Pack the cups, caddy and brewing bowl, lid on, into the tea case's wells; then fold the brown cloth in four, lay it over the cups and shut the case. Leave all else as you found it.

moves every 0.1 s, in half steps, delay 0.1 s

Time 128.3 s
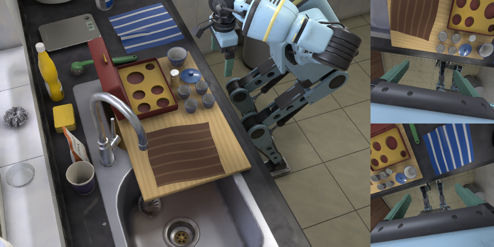C551 R489719579500600499475501597110e494695649 L523727486499600500475500597110e593692458

hold
B500501500
B500504500
B500507501
B501511501
B501515502
B501518502
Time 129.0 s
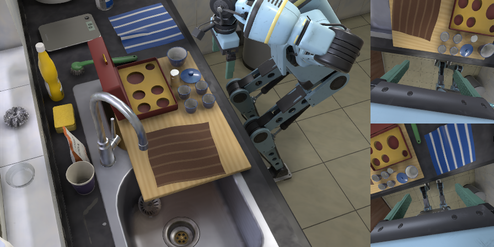C551 R490719576500600499475501597110e494695646 L524727483499600500475500597110e594692455

B501521502
B501524502
B501527503
B501530504
B502532504
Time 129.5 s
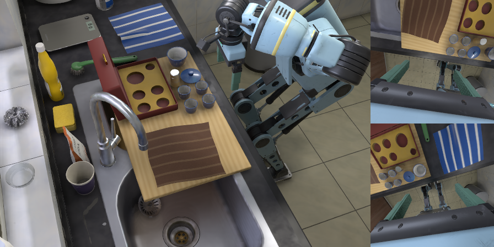C551 R492719564500600499474501597110e496695634 L528727471499600499474500596110e597692443

B502533503
B502535503
B502537504
B502538504
B501539504
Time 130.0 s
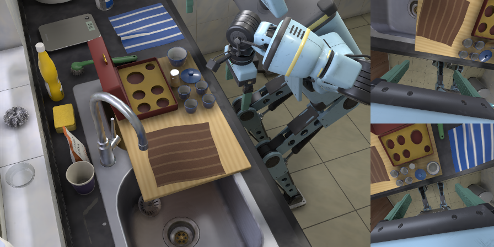C551 R496719544500600499473501596110e500695614 L533727452499600500472500596110e603692425

B501539504
B502539504
B502539504
B502538504
B502537504
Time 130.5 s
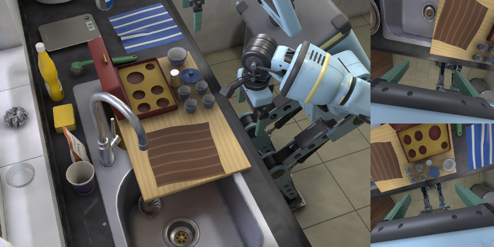C551 R502719522500600499471501596110e504695592 L540727430499600500471500596110e610692405

B502535504
B501534504
B501532504
B501530503
B502527503
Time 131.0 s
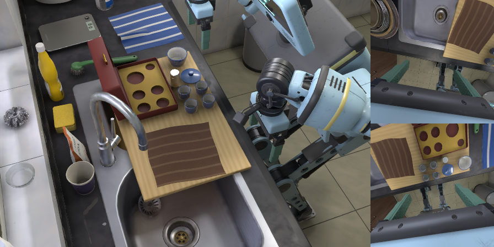C551 R507719502500600499470501595110e508695572 L546727411499600500469500595110e617692386

B501524502
B501521502
B501518502
B501515502
B501512501
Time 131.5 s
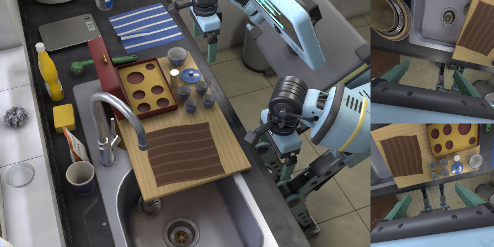C551 R510719488500600499469501595110e511695559 L551727398499600500469500595110e621692374

B500508501
B500504501
hold
hold
hold
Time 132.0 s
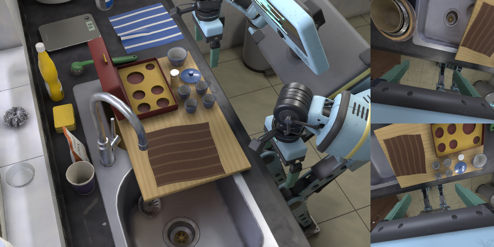C551 R511719484500600499469501595110e511695555 L552727394499600500468500595110e623692371

hold
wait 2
L501500498
L503498497
L507498496501500502500
L510496494e515504498
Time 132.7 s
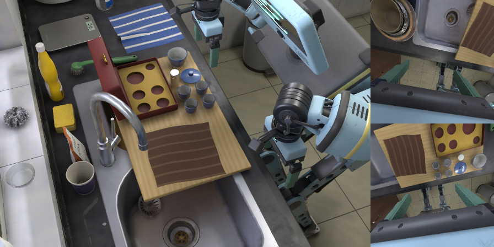C551 R511719485500600499469501595110e511695555 L552727394499600500468500595110e623692371

L510496493501502504500e518502501
L513496491e521504500
L515496490501502504500e523508498
L518496488501502504500e528508497
L520496487502504507500e530512496
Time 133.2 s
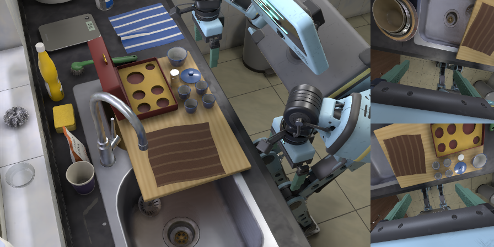C551 R511719485500600499469501595110e511695555 L555726392496600501469498595110e628694370

L523496486502504507500e533514495
L523496486502504507500e533518495
L525496486502504507500e535520495
L524498488504506509500e537522496
L526500489504508509500e537526494
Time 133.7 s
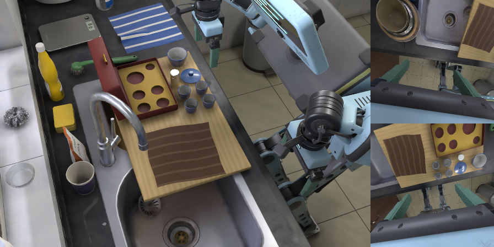C551 R511719485500600499469501595110e511695555 L561725388489599503473494596110e637698369

L526502489504510509500e535528493
L525502490504510509500e534532491
L525504492505510512500e532538490
L522506494505512512500e529538492
L521508498505516512500e527540491
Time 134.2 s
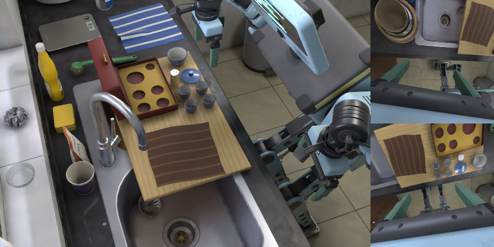C551 R511719485500600499469501595110e511695555 L568726385480598508483488598110e647707366

L518508501503518511500e524542490
L516510502503518513500e518544488
L513510504503520513500e514546487
L510510509503522513500e508546486
L507512512503524513500e504546487
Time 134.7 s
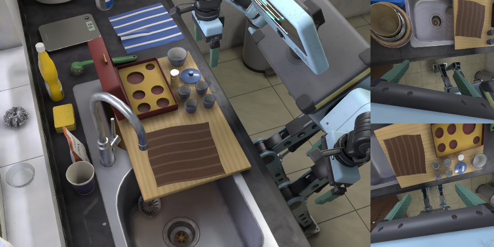C551 R511719485500600499469501595110e511695555 L573728385470594516501484599110e653719363

L504510516500526515500e498548485
L503510518500528515500e492546485
L500508521498528514500
L497508524496530515500
L494506528494532515500e474536482
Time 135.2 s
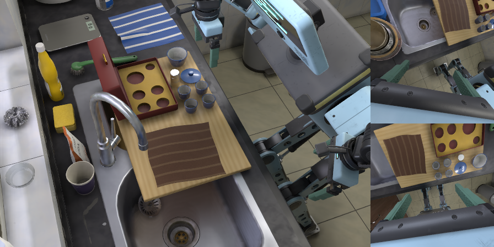C551 R511719484500600499469501595110e511695555 L574731389462589524527485595110e651731359

L494504529494534515500e464532482
L491504533492534514500e463524483
L492502535490534514500e463518483
L494500536488534513500e460514487
L494498536486534515500e459510491
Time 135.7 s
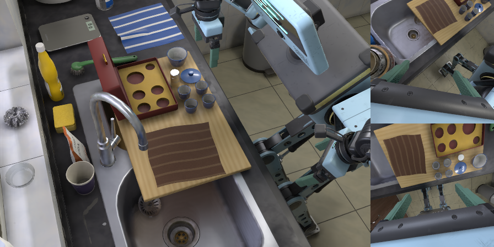C551 R511719484500600499469501595110e511695555 L572732398459586530557498582110e643739355

Re500500500 L492498537484534514500e458502488
L492496537482534512500e457494492
L489496539482534512500e454488493
L485498539483534510500e450484494
L475498537484532506500e437476497
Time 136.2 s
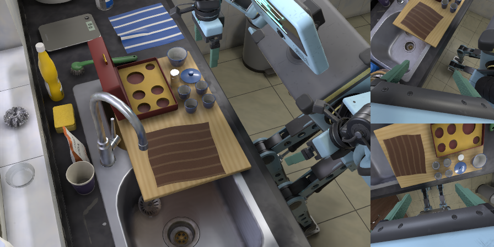C551 R511719485500600499469501595110e511695555 L570731408458586530579518559110e631739352

L463498535485530500500e427466500
L451502534488524492500e422462503
L441508531491518489500e421462509
L436512528494512486500e422466513
L435518525494508484500e425474515
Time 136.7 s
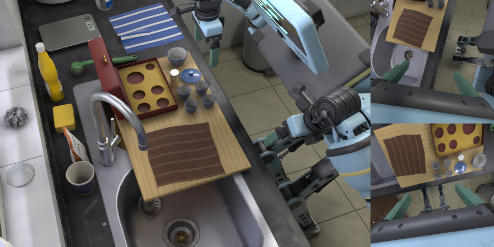C551 R511719485500600499469501595110e511695555 L559732417468590528591521535110e612730352

L435524525492506483500e426472521
L437528526492502485500e431476522
L440530523490500485500e437474526
L445532520489500487500e442476528
L449534519489498489500e444480530
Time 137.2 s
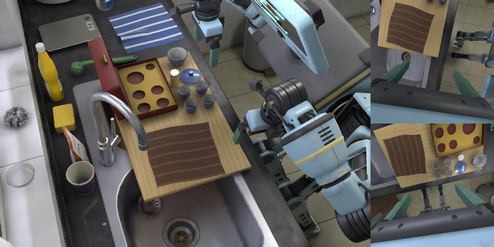C551 R511719485500600499469501595110e511695555 L542738424484596523595509530110e592723358

L454534516489498489500e448484529
L459534513486498490500e453486528
L463532513488498492500e461484527
L468528510488498492500e468484524
L473524507490498493500e471488523
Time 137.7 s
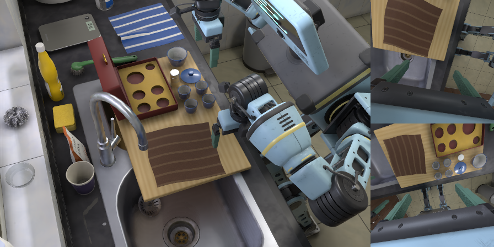C551 R511719485500600499469501595110e511695555 L529747428494599511595502531110e579718366

L478522506489498495500e476490520
L480520505490498497500e481490517
L485516502492500498500e484494514
L489512501494500498500e489496509
L493510502e492498508
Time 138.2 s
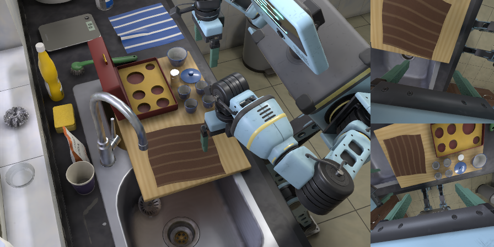C551 R511719485500600499469501595110e511695555 L523753430499600502595500532110e572715371

L496506501498498499500
hold
hold
hold
R496520501499510502500
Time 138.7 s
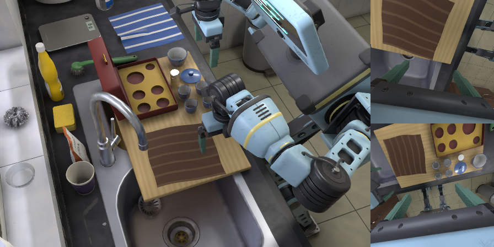C551 R511719485500600499469501595110e511695555 L522754430500600500594500533110e571715372

R491542504501520504500
R486562506500528506500
R484572506500534506460
R482576505502538507460e491514518
R482576505502538509460e494512515
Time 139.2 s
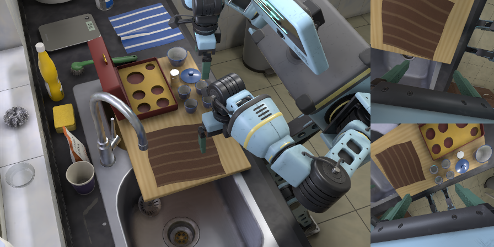C551 R508733486496600501491499600102e509699559 L522754430500600500594500533110e571715372

R484576506500538508465e490518514 L500500500
R481578507500536506500e481532507
R481576507502536509500e477540502
R482578505502538509500e479536500
R482576503500538508500e485526500
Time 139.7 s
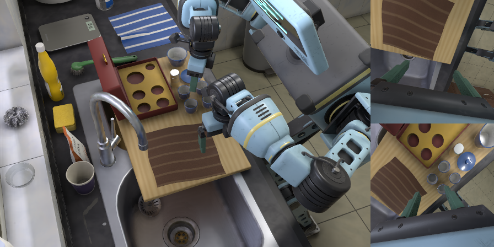C551 R504754487489599505526498596060e505706561 L522754430500600500594500533110e571715372

R484572506500534506500e490520499
R488558505500526506500
R491540504501520504500
R495524503501514502500
R496514501499508502500
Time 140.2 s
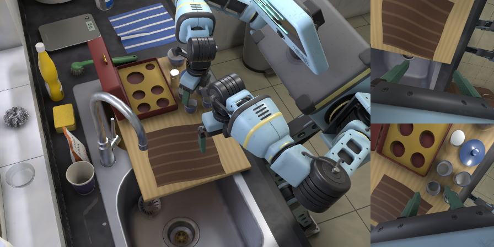C551 R500770489486599509551499586060e502711561 L522754430500600500594500533110e571715372

R498508499
hold
hold
hold
R501522502
R503542503
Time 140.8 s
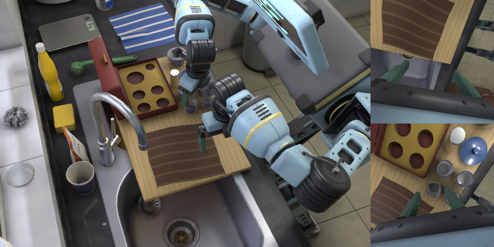C551 R500771489485598509552500585060e502712560 L522754430500600500594500533110e571715372

R501546502
R500538500
R500526500
R500516500
hold
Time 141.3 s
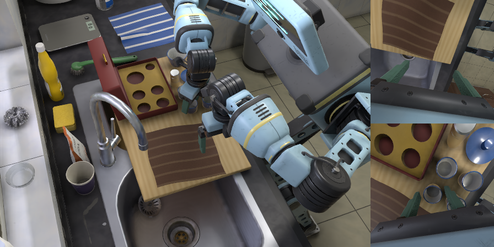C551 R500781489485598509552500585060e500717560 L522754430500600500594500533110e571715372

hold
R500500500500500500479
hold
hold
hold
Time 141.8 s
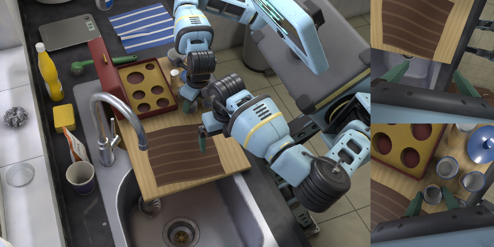C551 R500782489485598509552500585044e499717560 L522754430500600500594500533110e571715372

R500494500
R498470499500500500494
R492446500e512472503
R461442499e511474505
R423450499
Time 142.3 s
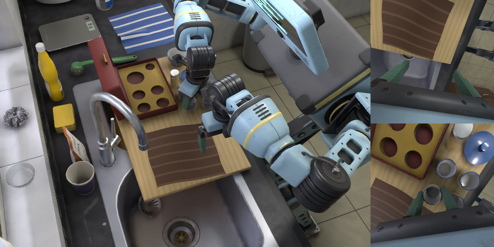C551 R499776489485598509552500585044e501714561 L522754430500600500594500533110e571715372

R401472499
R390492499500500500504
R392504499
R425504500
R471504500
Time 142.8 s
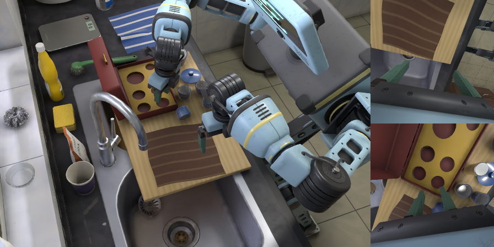C551 R474769489486599509552500585038e500716559 L522754430500600500594500533110e571715372

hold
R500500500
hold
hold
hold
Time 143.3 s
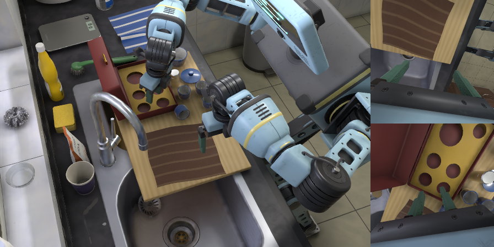C551 R470770489485598509552500585038e499717558 L522754430500600500594500533110e571715372

R509500496505506504524 L509498474
R517500490510512509500 L517498445
R528498483513518512500 L527498418
R532498482517524515500 L530496407e566516456
R534498482519526516500 L527496416
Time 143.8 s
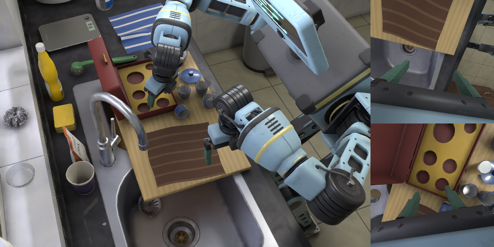C551 R475770487480596518561497579062e500715554 L527754417500600500594500533110e578718366

R534498482519526516500 L520496435
R534498482519526516500 L510498465
R534498481519524516500 L503500488
R534498481519524516500
R536498481519524516500
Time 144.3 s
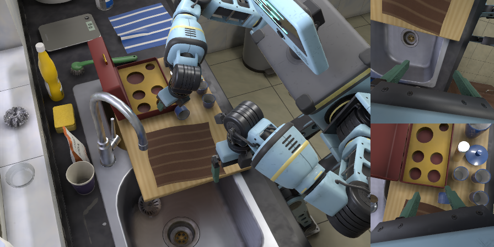C551 R484769482473588540579496562062e503711538 L530753405500600500595500533110e588721360

R536498483519526516500
R534498482517526513500e530488436
R527502485517522513500e536484437
R522504487515520513500e529494448
R517510490510514509500
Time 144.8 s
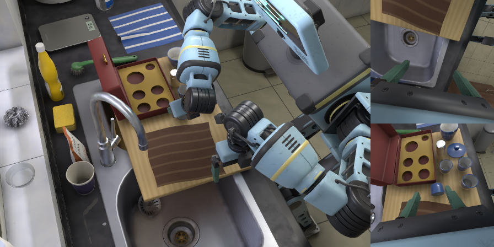C551 R492769477474576560591499542062e511708520 L530753405500600500594500533110e588721360

R512514493
R507516498
R502512499500500500500
hold
hold
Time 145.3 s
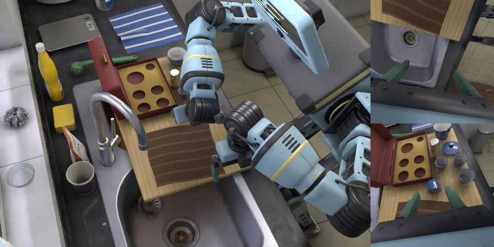C551 R495772476474573563593500538062e513710515 L530753405500600500594500533110e588721360

R500500500
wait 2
R497516510500498500500
R496530522500494500500
R492536527500494500500
R491536526
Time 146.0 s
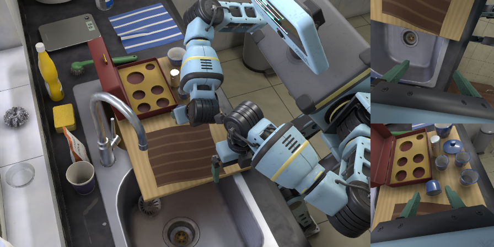C551 R494776479472573562592500540062e511711517 L530753405500600500594500533110e588721360

R492528523
R493520517
R495512511
R496508507
hold
